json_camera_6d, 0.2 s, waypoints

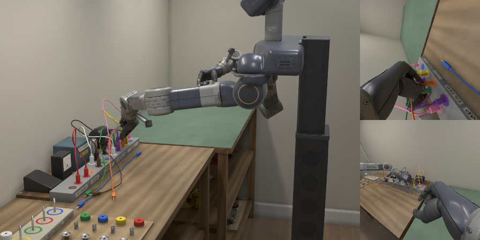R 112 -141 2430, -17 84 -52, -98 -18 3, 14, tips 15 26 124, 15 67 126, 6 44 74, -10 41 66, -21 39 60. L -238 67 2262, -52 74 42, -41 21 -89, 0, tips 15 -38 124, 17 -54 126, 7 -44 72, -10 -40 64, -21 -39 58. Base. Camera 681, 0 -97 -24
{"right": {"position": [0.112, -0.141, 2.430], "rotation": [0.069, -0.511, -0.857, -0.983, -0.183, 0.030], "gripper": 0.014, "thumb": [0.015, 0.026, 0.124], "index": [0.015, 0.067, 0.126], "middle": [0.006, 0.044, 0.074], "ring": [-0.010, 0.041, 0.066], "little": [-0.021, 0.039, 0.060]}, "left": {"position": [-0.238, 0.067, 2.262], "rotation": [0.749, 0.634, -0.191, -0.407, 0.214, -0.888], "gripper": 0.000, "thumb": [0.015, -0.038, 0.124], "index": [0.017, -0.054, 0.126], "middle": [0.007, -0.044, 0.072], "ring": [-0.010, -0.040, 0.064], "little": [-0.021, -0.039, 0.058]}, "base": [0.000, 0.000, 0.000]}

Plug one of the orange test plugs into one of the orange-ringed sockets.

{"right": {"position": [0.112, -0.141, 2.429], "rotation": [0.070, -0.510, -0.857, -0.983, -0.182, 0.028], "gripper": 0.014, "thumb": [0.015, 0.026, 0.124], "index": [0.015, 0.067, 0.126], "middle": [0.006, 0.044, 0.074], "ring": [-0.010, 0.041, 0.066], "little": [-0.021, 0.039, 0.060]}, "left": {"position": [-0.238, 0.073, 2.262], "rotation": [0.749, 0.634, -0.192, -0.408, 0.213, -0.888], "gripper": 0.000, "thumb": [0.017, -0.059, 0.116], "index": [0.020, -0.032, 0.116], "middle": [0.007, -0.044, 0.070], "ring": [-0.010, -0.040, 0.061], "little": [-0.021, -0.039, 0.057]}, "base": [0.000, 0.000, 0.000]}
